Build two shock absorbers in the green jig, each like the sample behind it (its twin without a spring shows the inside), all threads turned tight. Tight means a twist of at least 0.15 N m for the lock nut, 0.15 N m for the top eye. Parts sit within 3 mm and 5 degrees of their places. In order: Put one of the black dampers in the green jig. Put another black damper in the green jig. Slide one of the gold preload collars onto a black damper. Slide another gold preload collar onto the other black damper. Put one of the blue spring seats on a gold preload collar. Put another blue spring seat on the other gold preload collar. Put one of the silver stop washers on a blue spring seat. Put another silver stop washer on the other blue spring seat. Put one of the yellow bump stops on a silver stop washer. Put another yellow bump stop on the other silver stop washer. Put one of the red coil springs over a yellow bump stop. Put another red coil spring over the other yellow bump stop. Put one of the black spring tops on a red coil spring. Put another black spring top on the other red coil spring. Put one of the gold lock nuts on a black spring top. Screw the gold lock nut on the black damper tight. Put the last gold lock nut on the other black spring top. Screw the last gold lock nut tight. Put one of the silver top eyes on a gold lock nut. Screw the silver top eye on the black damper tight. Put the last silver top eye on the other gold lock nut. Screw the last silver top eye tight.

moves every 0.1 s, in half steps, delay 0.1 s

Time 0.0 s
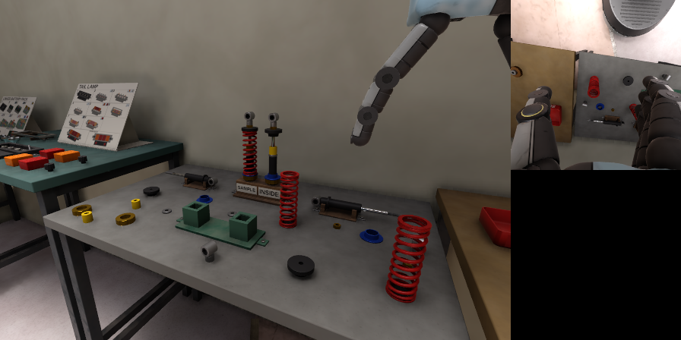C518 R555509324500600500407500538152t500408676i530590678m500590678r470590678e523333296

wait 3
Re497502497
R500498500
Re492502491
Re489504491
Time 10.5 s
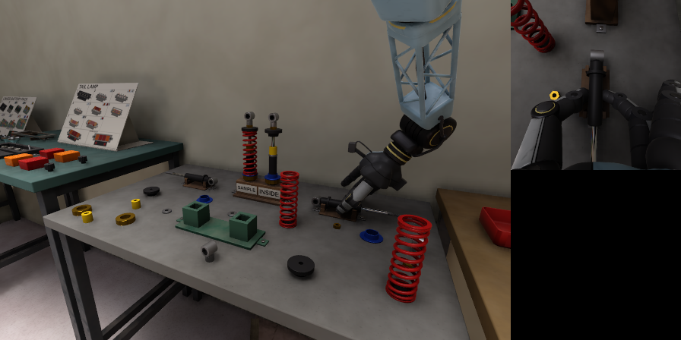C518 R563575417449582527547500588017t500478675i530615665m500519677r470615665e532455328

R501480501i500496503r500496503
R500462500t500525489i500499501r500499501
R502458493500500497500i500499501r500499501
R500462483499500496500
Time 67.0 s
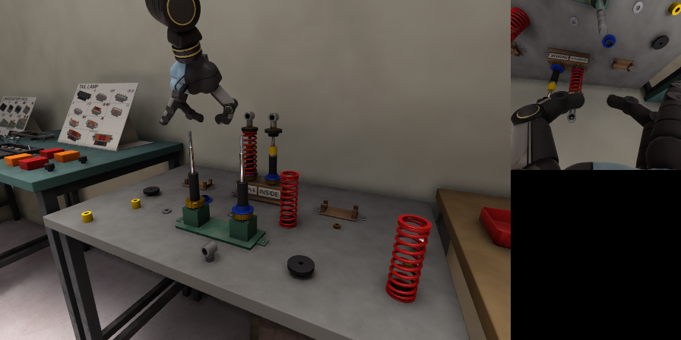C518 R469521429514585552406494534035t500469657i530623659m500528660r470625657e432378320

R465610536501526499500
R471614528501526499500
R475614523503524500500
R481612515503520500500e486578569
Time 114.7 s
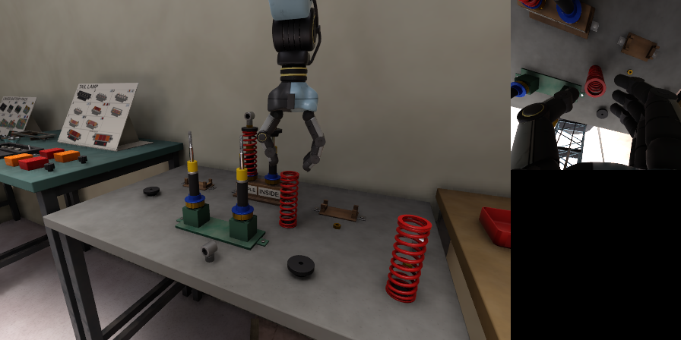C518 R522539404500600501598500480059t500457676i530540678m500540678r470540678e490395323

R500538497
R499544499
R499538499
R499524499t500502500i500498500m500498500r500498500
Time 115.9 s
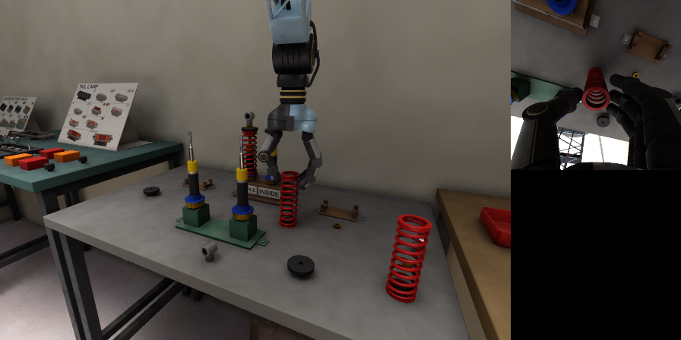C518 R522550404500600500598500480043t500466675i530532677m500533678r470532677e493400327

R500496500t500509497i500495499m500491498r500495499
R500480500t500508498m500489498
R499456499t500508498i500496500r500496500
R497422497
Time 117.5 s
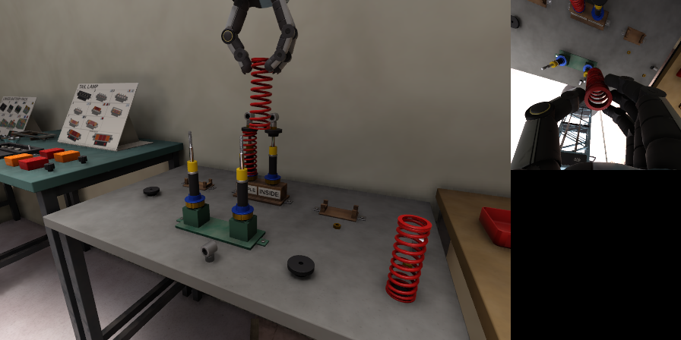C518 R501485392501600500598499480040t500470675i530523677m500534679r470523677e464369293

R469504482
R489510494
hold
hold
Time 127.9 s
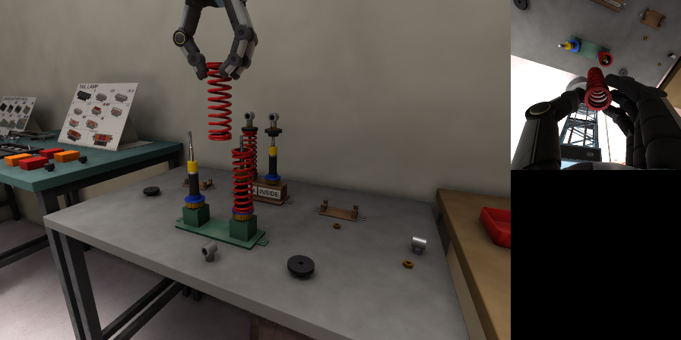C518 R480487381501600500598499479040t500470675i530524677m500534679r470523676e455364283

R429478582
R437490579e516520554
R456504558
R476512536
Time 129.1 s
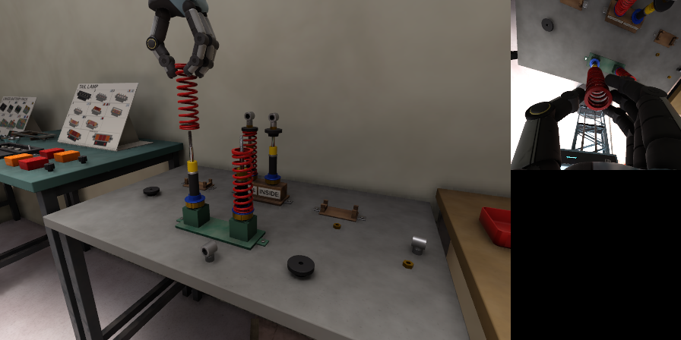C518 R461489404502600499598498480040t500470675i530524677m500534679r470523676e458370300

R499596499
R499596499
R499594499e522528543
R499592499
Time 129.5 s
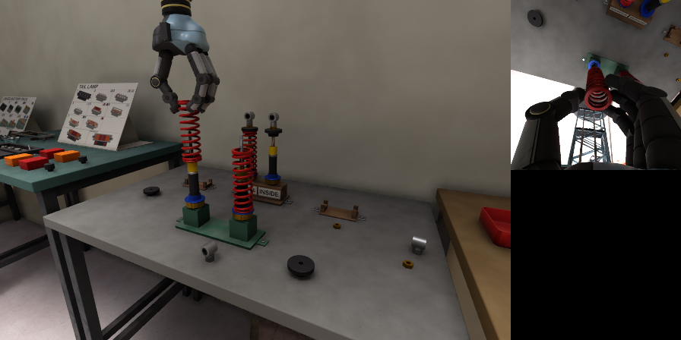C518 R461509404503600497598496479040t500470675i530524677m500534679r470523676e460375310

R501572499
R499548499
R500522500
hold
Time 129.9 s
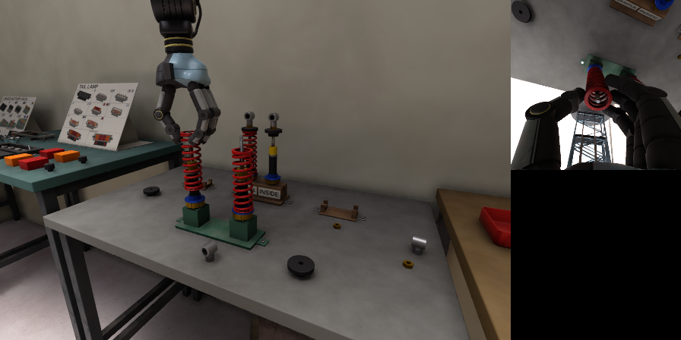C518 R461525404503600497598496479040t500470675i530524677m500534679r470523676e463381318

Rt500509498i500499500m500485496
hold
hold
R500504500
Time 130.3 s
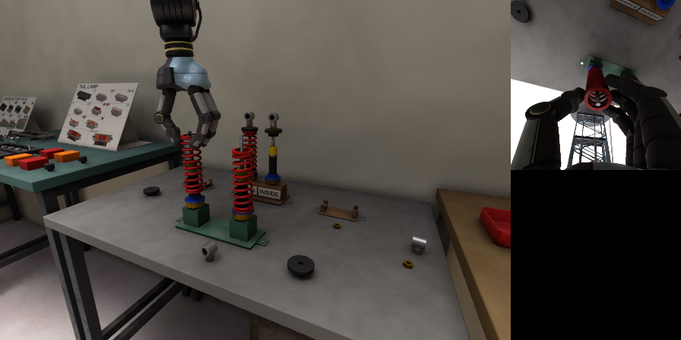C518 R461526404504600497598496479040t500470675i530523677m500534679r470523676e463381319

R499510499
R499514499
R500514497
R501512499
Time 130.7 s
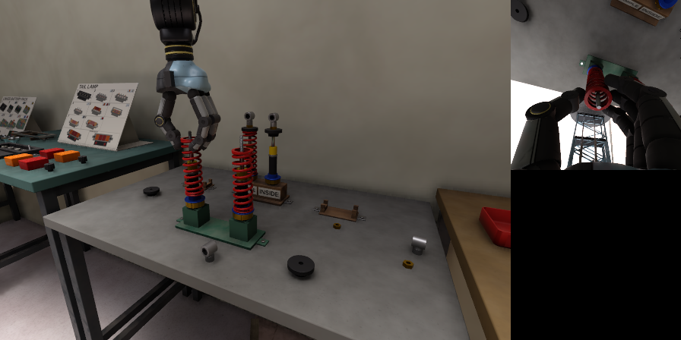C518 R461528404504600497598496479040t500470676i530523677m500534679r470523676e464382320

R500510500
R500506500
hold
hold
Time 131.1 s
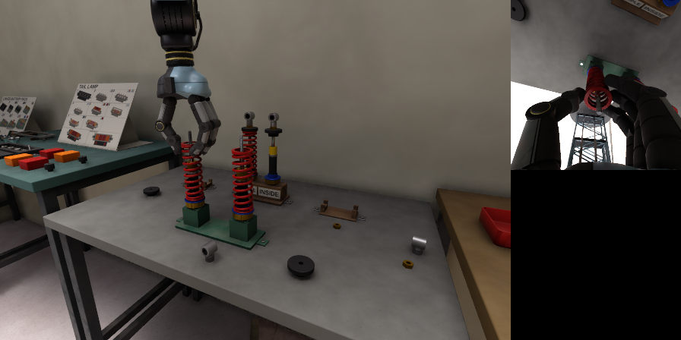C518 R461531404504600497598496479040t500470676i530523677m500534679r470523676e464383321

hold
R500500500500496500500t500505499m500492498
R500500500500494500500t500500499m500499500
Rt500499500i500501500m500501500r500501500
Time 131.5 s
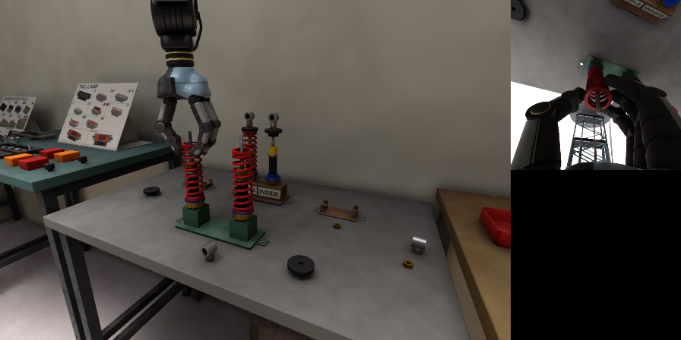C518 R461531404504600497598496480040t500470676i530523677m500534679r470523676e464383321

R500494500
R500478500500502500500t500499500i500502500m500501500r500502500
R500460500500506500500t500499500i500502500r500502500
R496444504t500495500i500506500m500505499r500506500
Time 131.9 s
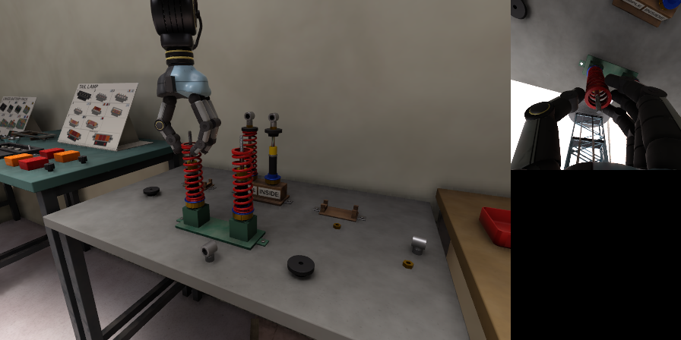C518 R461529404504600497598496481044t500469676i530524677m500536679r470524676e464382320

R488436511500504500500t500491500i500512501m500507499r500512501e492482474
R472438529500506500500t500491500i500513501r500513501
R458448548500508500500i500510501m500503500
R440478568501508501500m500499500r500505501
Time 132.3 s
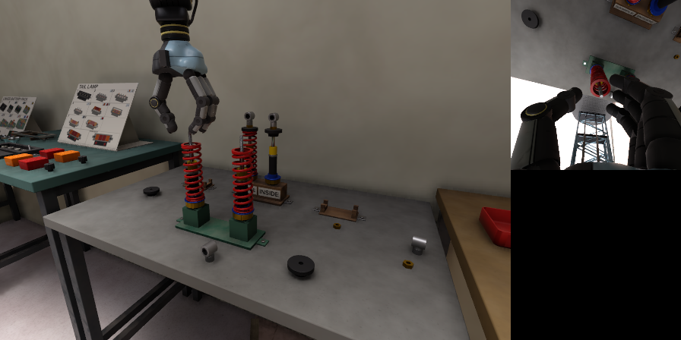C518 R458516407503600498597496477057t500462676i530534677m500542678r470534677e461379316

R430508577501510501500t500498500i500503500m500499500
R429538579501512501500t500496500i500504500m500501500r500504500
R427560577501514501500m500501500e481558582
R432576573503516503500r500503500
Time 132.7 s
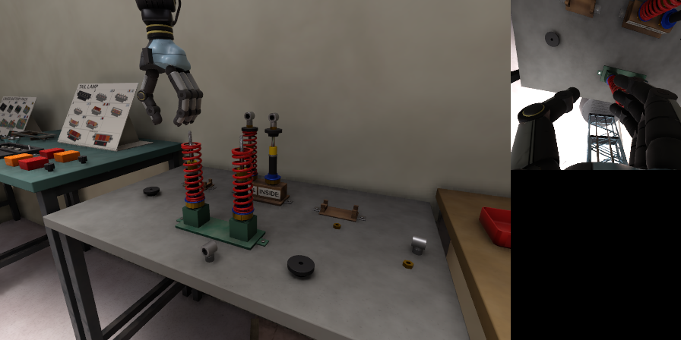C518 R444517422502600498595497470060t500458676i530540678m500542678r470540678e456385327

R437586568503516503500
R440590562504514502500
R442594561504514502500
R445598558504514502500e469578569
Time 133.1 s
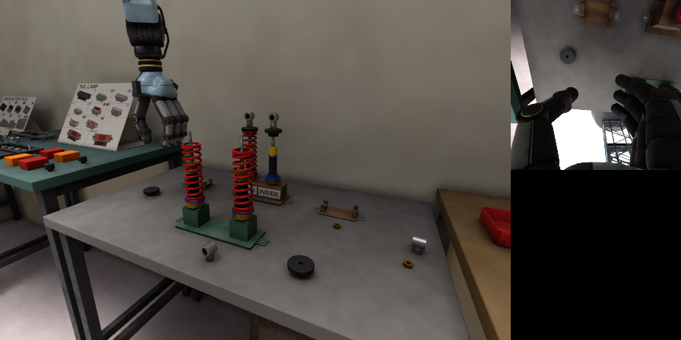C518 R430534437501600498591498459063t500456676i530542678m500543678r470542678e450400345

R449600557504514502500e469582566
R453598553504512502500e467582559
R458592546504510502500e468578550
R469574532e476562536
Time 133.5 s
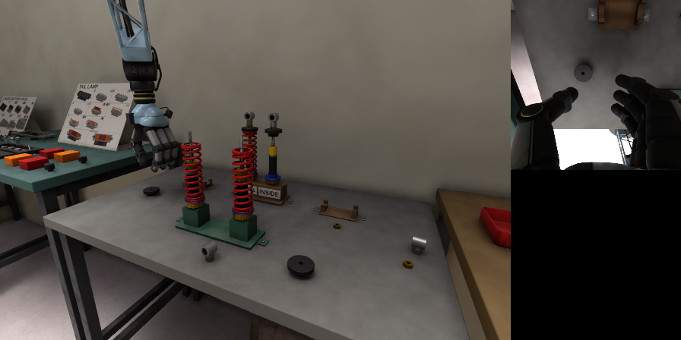C518 R418555450500600499587499450063t500456676i530542678m500543678r470542678e443419360

R483550519503504500500e485540522
R494524508
R500508503
hold
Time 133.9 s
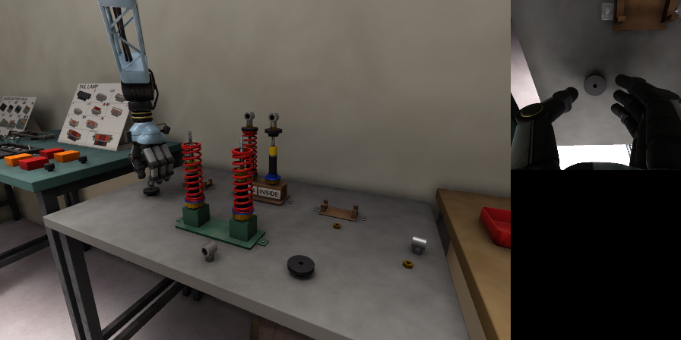C518 R413567455500600500585500447063t500456676i530542678m500543678r470542678e439429366

hold
hold
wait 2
R503500500
hold
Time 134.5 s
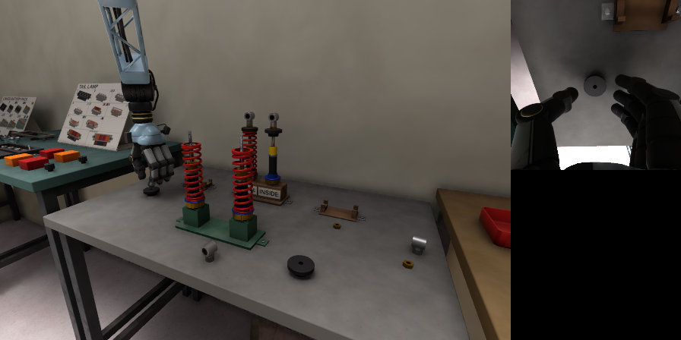C518 R413567455500600500585500447063t500456676i530542678m500543678r470542678e439429366

hold
hold
R497512497
R496526496
R494540497
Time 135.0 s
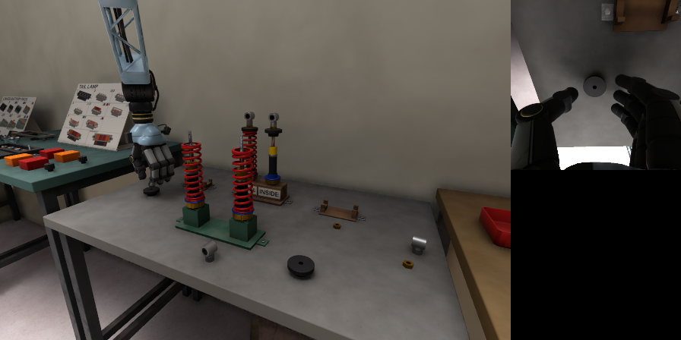C518 R413568455500600500585500447063t500456676i530542678m500543678r470542678e439429366

R496542498
R499536499
R499524499t500501500i500499500m500498500r500498500
R500510500t500505500i500495500m500495500r500495500
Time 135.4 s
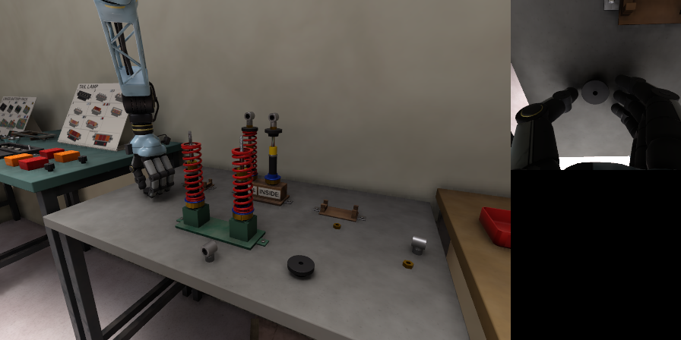C518 R413576454500600500585500447063t500456676i530542678m500543678r470542678e438434368

R500504500t500508500i500492500m500491500r500492500
Rt500511500i500489500m500489500r500489500
Rt500502500i500499500m500499500r500499500
Rt500505499i500498500m500497499r500498499
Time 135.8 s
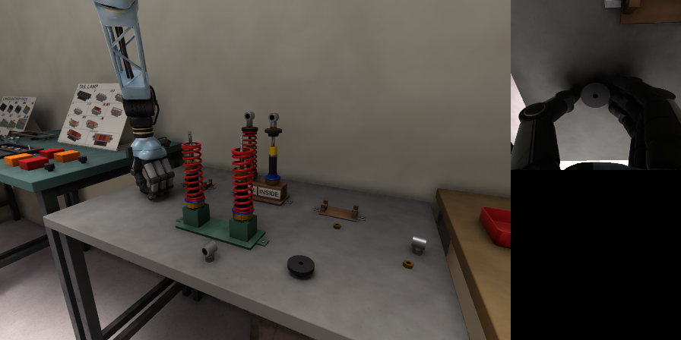C518 R413578454500600500585500447050t500462676i530535678m500535678r470535678e437435369

Rt500509498i500498499m500495498r500497499
Rt500511497i500495499m500493498r500495499
hold
R501496499t500509498i500496500m500489499r500496500
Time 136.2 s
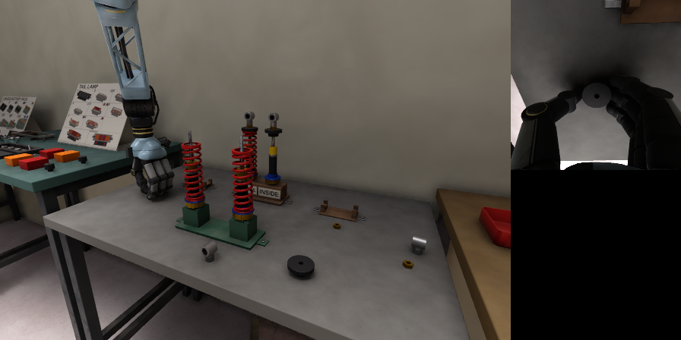C518 R413578454500600500585500447047t500466675i530532677m500536678r470531677e437435369

R501482499
R503462494m500487498r500497500
R513434485t500509499i500498500r500497500e516448474
R523412472m500486497e525428462
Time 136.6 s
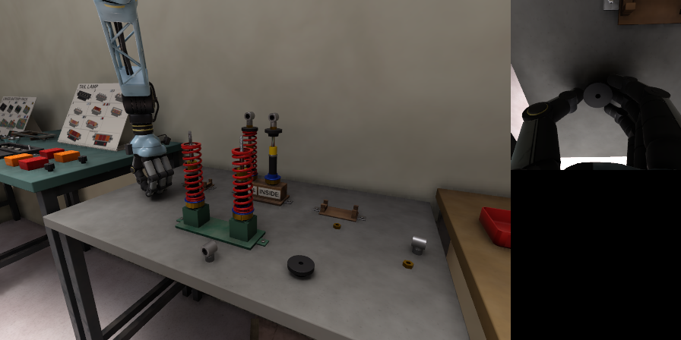C518 R413574454500600500585500447047t500467675i530528677m500537679r470528677e438432367

R533400463e528416451
R539400454t500510498i500498500m500485497r500499500e528414446
R542404449e530416441
R547408445e531420437
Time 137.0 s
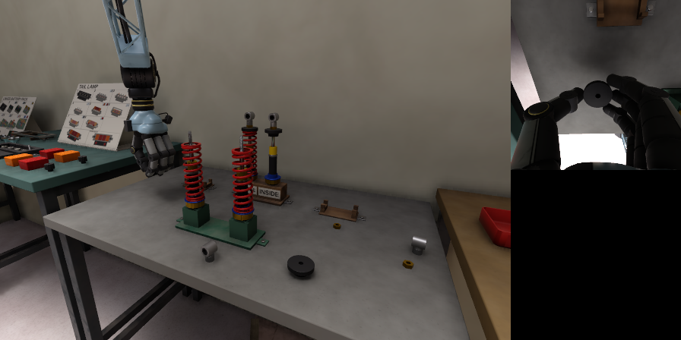C518 R419555446500600501585501447046t500468676i530526677m500537679r470525677e443415357

R550412442t500508498m500487498e530424433
R554414438m500488498e529426429
R557418435t500507499i500501500e529430426
R558422431t500506499r500501500e526434423
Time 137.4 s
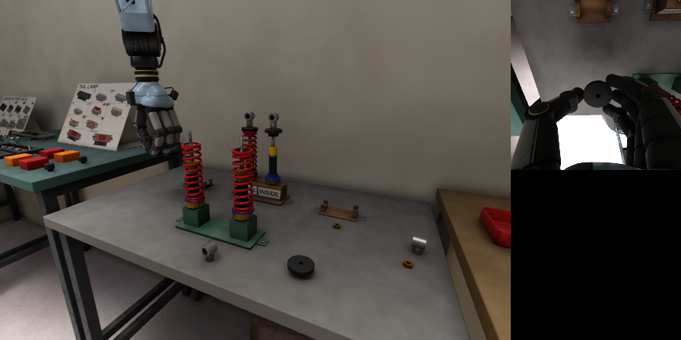C518 R430535434500600501585501447046t500468676i530525677m500538679r470525677e449397342

R558428428e525438421
R563432427m500489498e520442420
R566438424t500506499i500501500m500488498e518446417
R564444422e513452418
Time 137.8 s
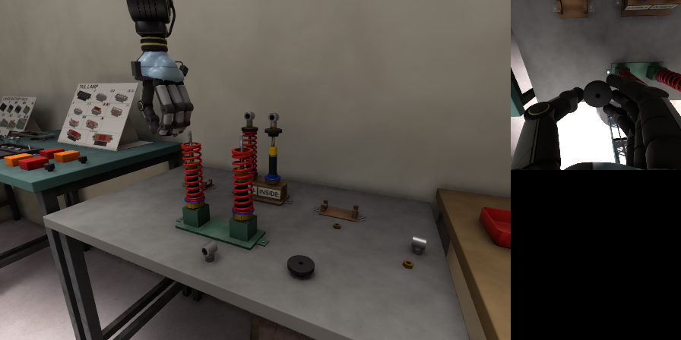C518 R443520418500600501585501447047t500467676i530526677m500537679r470526677e455383325

R561454425m500487497e510460427
R555466434m500488497e507468438
R539486454e505482462
R525500474m500490498
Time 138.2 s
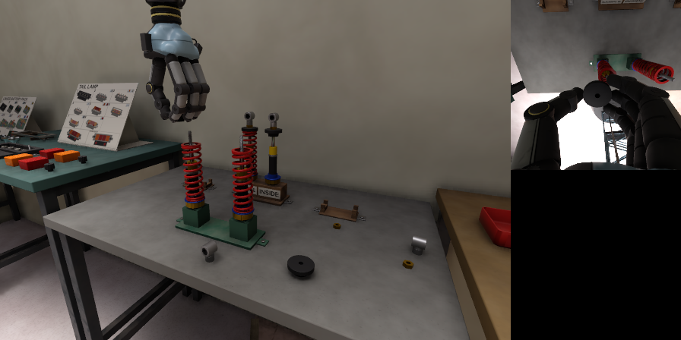C518 R455510403500600501585501447047t500467676i530527677m500537679r470526677e457374308

R512506489
R503502497499500499500
hold
Rm500489498
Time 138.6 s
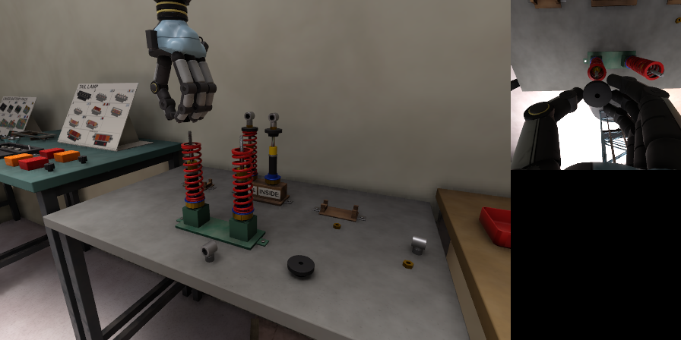C518 R459510399500600501585501447047t500466676i530527677m500537679r470526677e457373306

R501500501
R507508513499500499500
R512516524496500498500
R511526523496500498500
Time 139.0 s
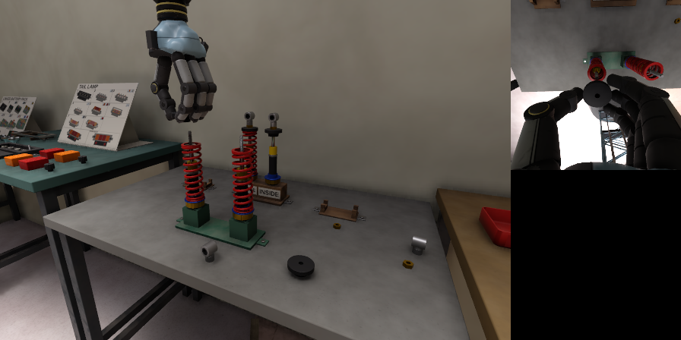C518 R459511400501600500585500447047t500466676i530527677m500537679r470526677e458373307

R507528513
R501524504500500497500
R501518501
R500516500500500500500
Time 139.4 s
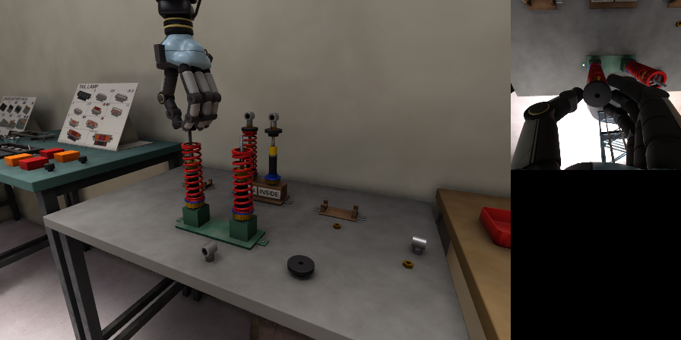C518 R461516404502600498585497447047t500466676i530527677m500537679r470526677e459377313

R500516500
R500520500
R500522500
R500524500
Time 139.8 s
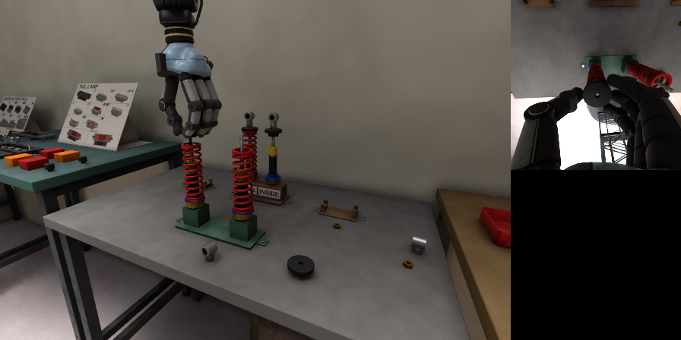C518 R461520404502600498585497447047t500466676i530527677m500537679r470526677e460378316

R499524499
R499522499
R501516499
R501508499
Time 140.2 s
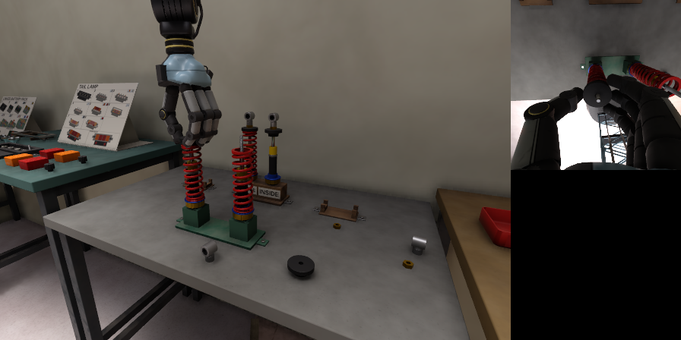C518 R461525404502600498585497447047t500466676i530527677m500537679r470526677e460380318

hold
R500500500
hold
Rt500505498m500492498
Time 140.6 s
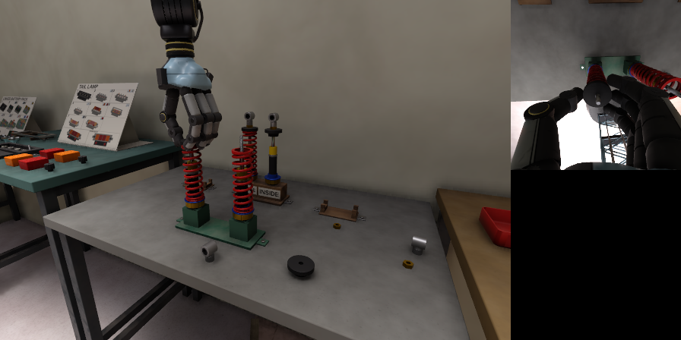C518 R461527404502600498585497447047t500466676i530527677m500537679r470526677e460380319

R500500500500496500500t500502500m500497500
R500500500500494500500t500499500m500501500
Ri500501500r500501500
R500496500t500499500i500502500r500502500
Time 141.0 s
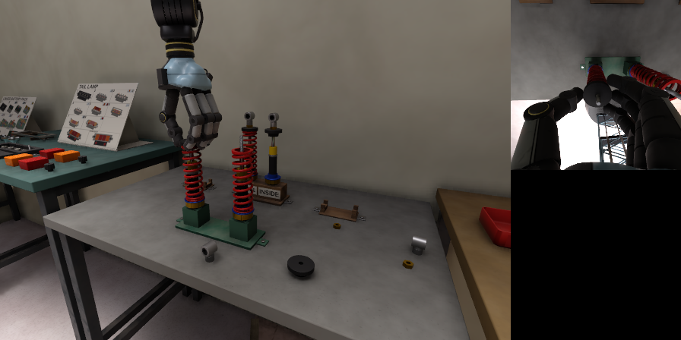C518 R461527404502600498586497449048t500466676i530527677m500538679r470526677e460381319

R500480500500502500500t500499500m500501500
R502464496500504500500t500496500i500504500m500503500r500504500e501486477
R508454479500504500500t500493499i500509500m500506499r500509500
R515456458t500491500i500512501m500507499r500512501
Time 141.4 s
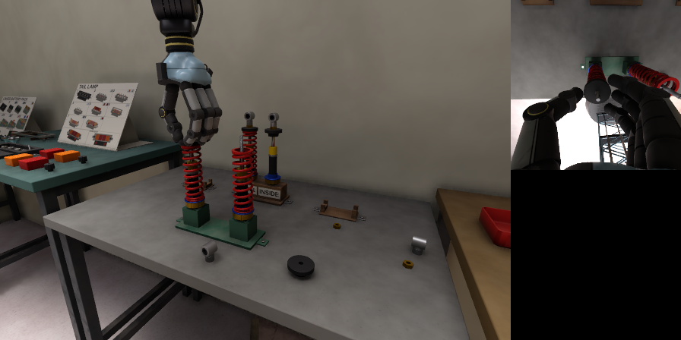C518 R461523403502600498586497448052t500464676i530529677m500539679r470528677e460379316

R532468429t500494500m500504499r500510501
R549482406m500501500
R565504400m500498500r500503500
R573524406t500498500i500502500m500499500r500503500
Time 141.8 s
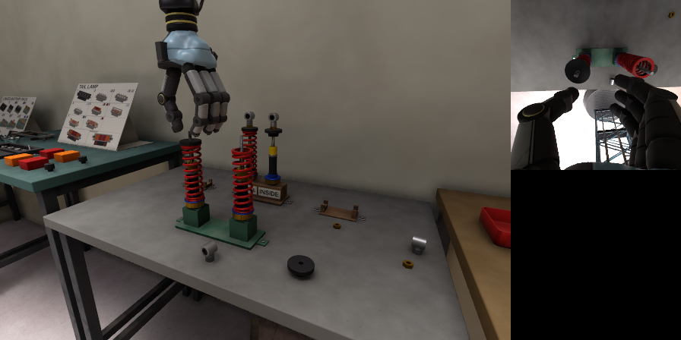C518 R467516389502600498585498448065t500457676i530540678m500545678r470540678e459372303

R579544417500500503500i500502500m500498500
R583556424e541504485
R585566436500500500500e551514501
R583572446e556522516
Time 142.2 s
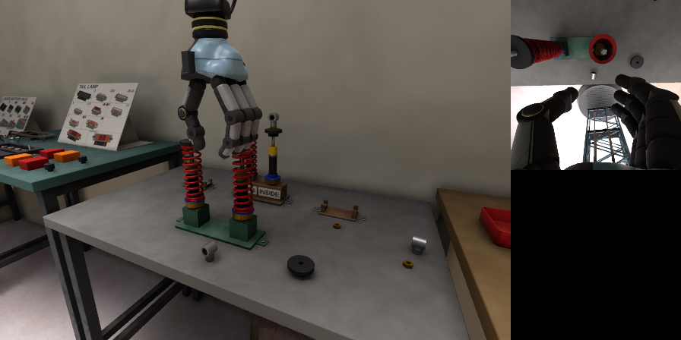C518 R484524371500600499585499448064t500456676i530542678m500543678r470542678e464370296

R585576455500500500500
R584582461
R583588471
R580590479501500499500
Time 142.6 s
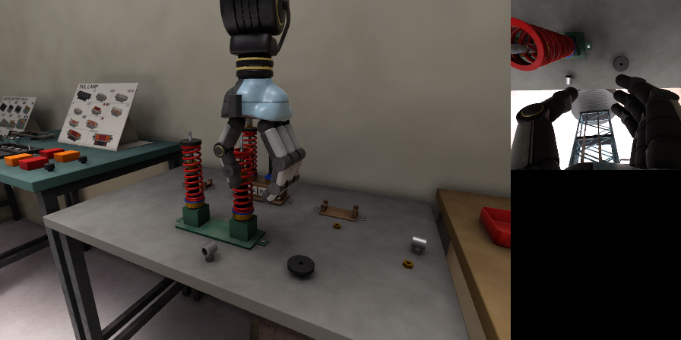C518 R503541361500600499585500448064t500455676i530542678m500543678r470542678e479377300

R575590486
R568586490
R548568498
R527546502501500499500e536536521
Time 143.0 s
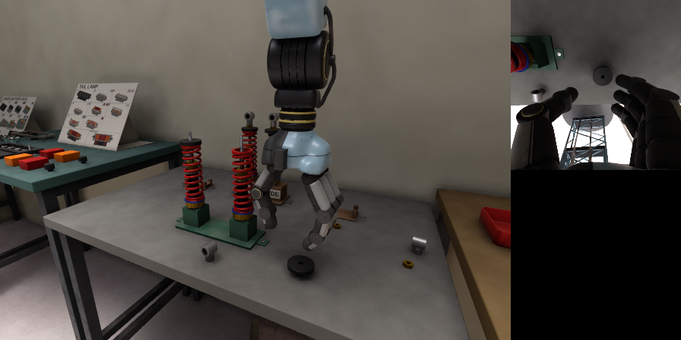C518 R519560357499600499585500448064t500455676i530542678m500543678r470542678e495389309

R511522500
hold
R499500501
hold
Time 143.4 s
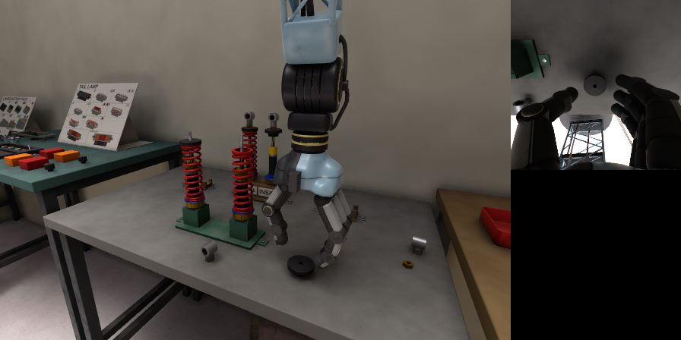C518 R523567357500600500585500448064t500455676i530542678m500543678r470542678e500394312

hold
hold
R499512499
R499528499
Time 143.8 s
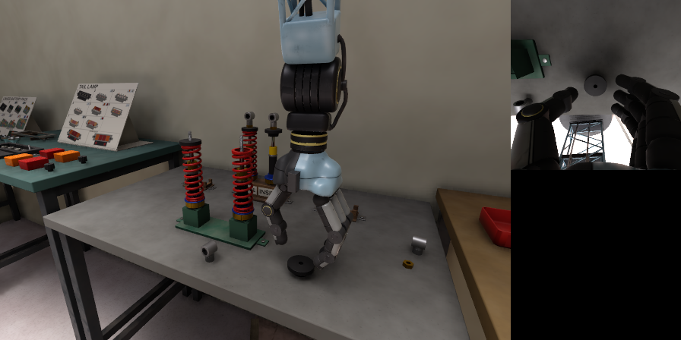C518 R523567357500600500585500448064t500455676i530542678m500543678r470542678e500394312

R499542499
R499546499
R499538499
R500524500t500502500i500498500m500498500r500498500
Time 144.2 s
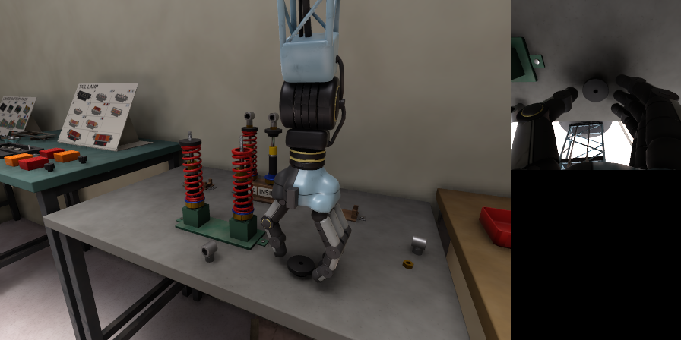C518 R522575357500600500585500448064t500455676i530542678m500543678r470542678e502399317

R500512500t500506500i500495500m500494500r500495500
Rt500509500i500491500m500491500r500491500
R500502500t500511500i500489500m500489500r500489500
Rt500504499i500498500m500498500r500498500
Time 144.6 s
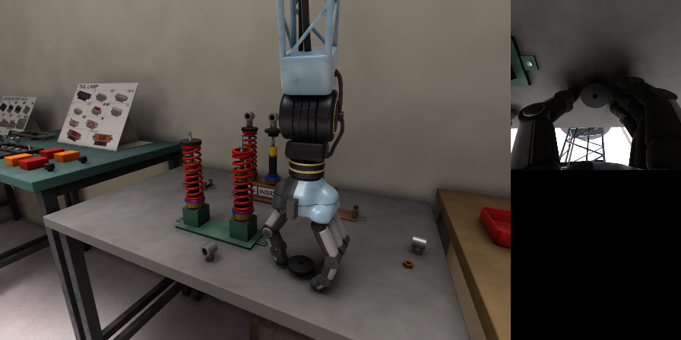C518 R522578357500600500585500448056t500460676i530538678m500539678r470538678e503401320

Rt500509498i500497499m500496499r500497499
Rt500512497i500496499m500494499r500496499
Rt500512497i500494499m500494499r500494499
Rt500511497i500495499m500492498
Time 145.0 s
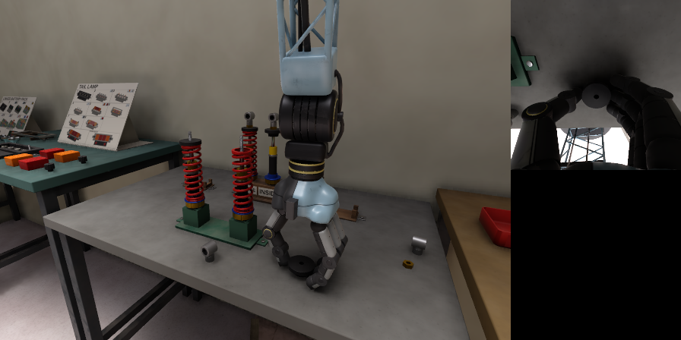C518 R522578357500600500585500448046t500466676i530532677m500535678r470532677e503402320

R501498499i500496499m500490498r500496499
R500480500t500510498
R496456501m500488498r500498500
R490422507
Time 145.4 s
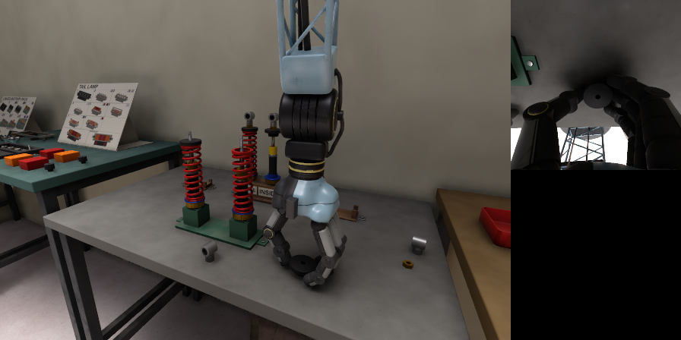C518 R522577357500600500585500448045t500468675i530527676m500537678r470527677e502400319

R486398514e460434441
R480384519i500499500m500486497r500499500e452432435
R473380523
R464382529
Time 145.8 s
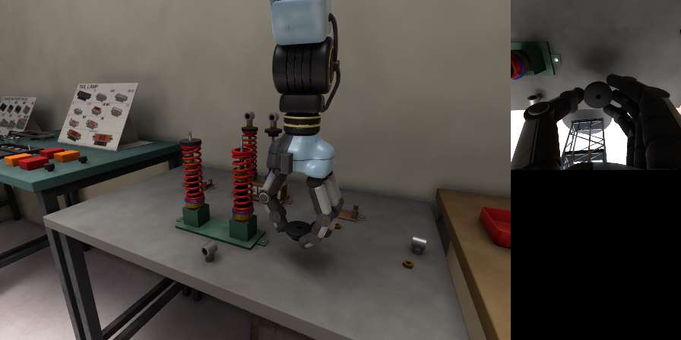C518 R519557359501600500585500448045t500469675i530526676m500537679r470526677e493387308

R457386536
R451392541499502501500
R444398548e443464469
R436406555e451472478
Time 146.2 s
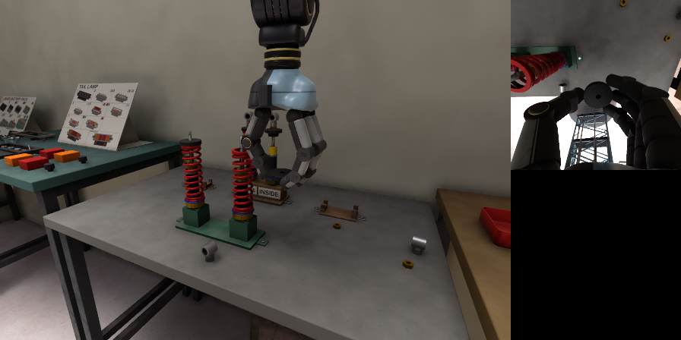C518 R510532366500600500585500447045t500469675i530526676m500537679r470526677e479375298

R432416559e455480488
R431432560
R438448554
R458470537
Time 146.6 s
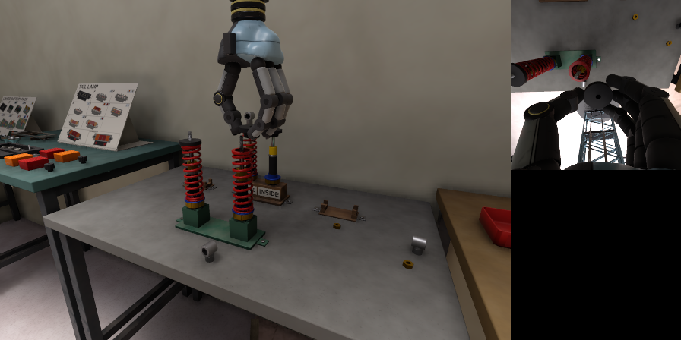C518 R496514379500600500585500447045t500469675i530525676m500537679r470525677e468371294

R477488522
hold
R497500503
hold
